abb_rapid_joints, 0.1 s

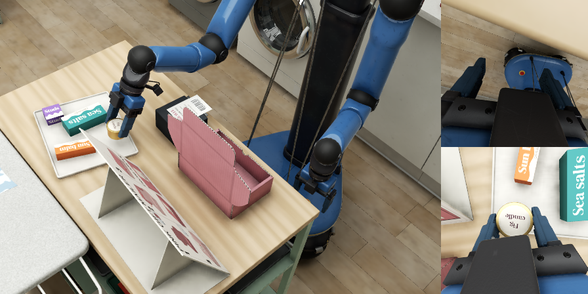R joints 3 32 88 -3 -95 7, 694 -260 938, 43 -8 -90, -18 -98 0, 57. L joints 8 -4 111 0 -106 -8, 404 261 764, 1 0 -100, 0 -100 0, 94. Torso joints 634. Base. Camera 1351 558 2072, -54 -37 -76, -63 78 7
T_ROB_R: MoveAbsJ [3.0,32.3,88.0,-3.1,-94.6,6.5], vmax, fine, tool0;
T_ROB_R: g_MoveTo 56.6;
T_ROB_L: MoveAbsJ [8.1,-4.2,110.7,0.0,-106.2,-8.1], vmax, fine, tool0;
T_ROB_L: g_MoveTo 94.0;
Set_torso [633.7];
Set_base [0.0,0.0,0.0];

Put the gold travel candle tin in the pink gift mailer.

T_ROB_R: MoveAbsJ [0.7,29.1,99.0,-2.8,-100.9,9.0], vmax, fine, tool0;
T_ROB_R: g_MoveTo 46.7;
T_ROB_L: MoveAbsJ [8.1,-4.2,110.7,0.0,-106.1,-8.1], vmax, fine, tool0;
Set_base [-0.1,-0.1,0.0];
